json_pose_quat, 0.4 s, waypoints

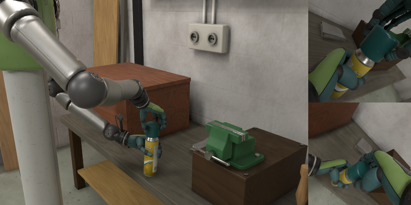R 465 -21 211, 0 0 -100, 74 67 0, 49, tips 15 22 124, 21 87 127, 3 86 126, -12 83 122, -28 85 109. L 479 -40 110, 44 -84 -33, -89 -46 1, 23, tips 16 -26 122, 20 -64 124, 5 -62 124, -12 -71 121, -28 -77 109. Camera 381 -1148 693, 8 95 -31, 100 -9 -1
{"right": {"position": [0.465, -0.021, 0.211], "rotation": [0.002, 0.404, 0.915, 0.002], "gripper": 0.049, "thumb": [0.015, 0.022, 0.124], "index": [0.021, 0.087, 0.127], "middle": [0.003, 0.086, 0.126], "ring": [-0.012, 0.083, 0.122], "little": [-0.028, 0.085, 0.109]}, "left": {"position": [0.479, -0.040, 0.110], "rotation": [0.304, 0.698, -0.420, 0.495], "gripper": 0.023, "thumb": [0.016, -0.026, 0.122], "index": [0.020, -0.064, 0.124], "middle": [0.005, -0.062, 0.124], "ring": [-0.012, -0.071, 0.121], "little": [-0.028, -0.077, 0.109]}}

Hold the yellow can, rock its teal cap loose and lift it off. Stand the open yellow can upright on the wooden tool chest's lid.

{"right": {"position": [0.465, -0.021, 0.216], "gripper": 0.034, "thumb": [0.016, 0.057, 0.111], "index": [0.020, 0.075, 0.127], "middle": [0.004, 0.062, 0.121]}, "left": {"position": [0.479, -0.039, 0.110], "rotation": [0.301, 0.697, -0.422, 0.495], "gripper": 0.008, "thumb": [0.017, -0.059, 0.110], "index": [0.020, -0.044, 0.117], "middle": [0.004, -0.055, 0.121], "ring": [-0.012, -0.067, 0.120], "little": [-0.027, -0.072, 0.109]}}
